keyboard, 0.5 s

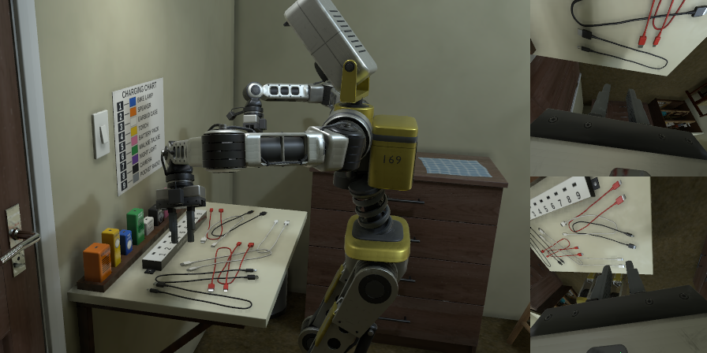R -28 462 1790, 3 93 -36, 19 34 92, 26. L -183 527 1205, 10 88 -46, 97 -18 -14, 29. Base. Camera 672, 1 29 96, 100 -3 0

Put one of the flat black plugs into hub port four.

L> a5 f24 w8 k5 e33 j6
